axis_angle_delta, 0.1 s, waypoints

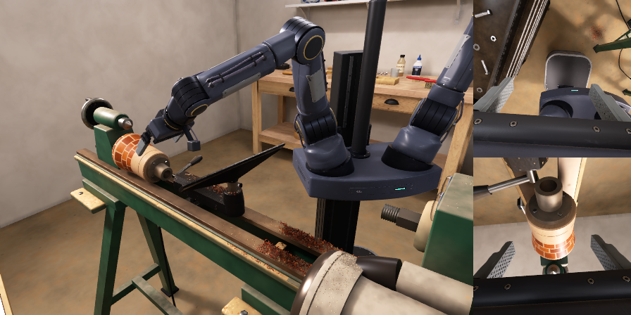R 224 -696 1075, -51 -52 -69, 71 -70 0, 110. L 376 191 1204, 0 0 -100, 0 -100 0, 110. Camera 1021 -511 1384, -91 3 -42, 6 100 -4

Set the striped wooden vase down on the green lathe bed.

right position: 2.2 2.3 6.2; rotation: -0.07 0.96 -0.27 0.7
left position: 0.0 0.0 0.0; rotation: -0.78 -0.50 -0.38 0.1
